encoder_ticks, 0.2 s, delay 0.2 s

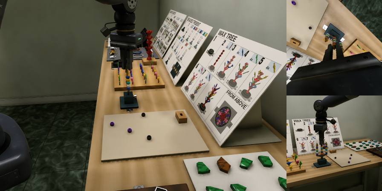R joints -7 41 71 0 68 168, 572 64 155, 0 0 -100, -34 94 0, 13. Torso joints 546. Base. Camera 102 -608 420, 57 70 -43, 77 -63 -1
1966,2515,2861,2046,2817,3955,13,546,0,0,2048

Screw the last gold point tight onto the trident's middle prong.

1966,2515,2860,2046,2818,3955,28,546,0,0,2048
